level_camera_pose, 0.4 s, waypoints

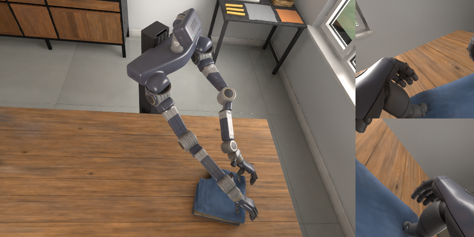R 495 1216 298, 12 91 -39, 96 -21 -18, 48, tips 15 15 124, 21 78 125, 4 79 125, -12 79 122, -28 81 109. L 532 1214 466, 10 86 -50, -96 21 18, 48, tips 15 -15 124, 21 -78 125, 4 -78 126, -13 -79 122, -27 -81 109. Base. Camera 2044, 9 81 58, 99 -12 0
R624804325512591461596479482048t500500500i500500500m500500500r500500500l500500500 L633804367510586450404521518048t500500500i500500500m500500500r500500500l500500500 B500500500

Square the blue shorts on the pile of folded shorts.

R626803324520590460594471482048m500499500r500499500 L635803366517584448406529517048t500500501r500501500
